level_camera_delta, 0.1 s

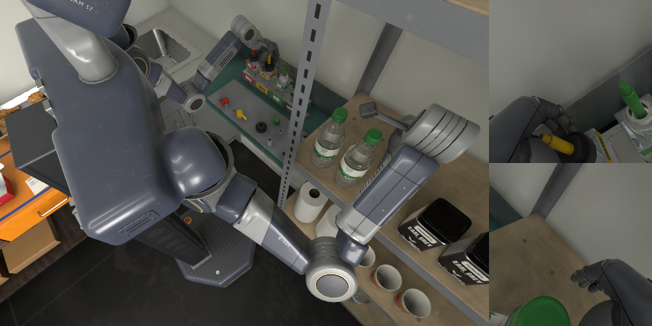R 314 514 309, 0 100 0, 58 0 81, 96, tips 15 -12 123, 21 106 124, 4 106 125, -13 107 122, -28 104 102. L 54 706 865, 0 100 0, -71 0 -70, 37, tips 15 -21 124, 24 -73 125, 6 -72 125, -10 -41 58, -21 -40 53. Base. Camera 1744, -6 87 49, 100 7 0

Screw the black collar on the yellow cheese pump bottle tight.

R500500500500500500500 L500499500499518500485t502466489i498519495m500516494r500500499l500499499 B500500500
